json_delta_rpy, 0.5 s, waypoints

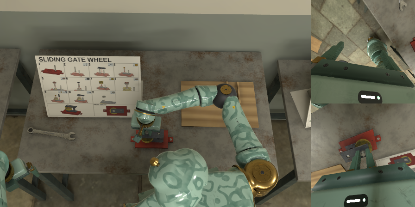R 433 22 930, 0 0 -100, 45 89 0, 16. L 319 486 1142, 0 0 -100, 23 -97 0, 110. Base. Camera -62 150 2222, 42 -14 -90, -33 -95 0

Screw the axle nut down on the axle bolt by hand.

{"right": {"position": {"x": 0.2, "y": 0.1, "z": -1.5}, "rotation": {"roll": 0.0, "pitch": 0.1, "yaw": -56.1}, "grip": 0.11}, "left": {"position": {"x": 0.0, "y": -0.2, "z": 0.0}}, "base": {"forward": 0.1, "left": 0.2, "turn_left": 0.0}}
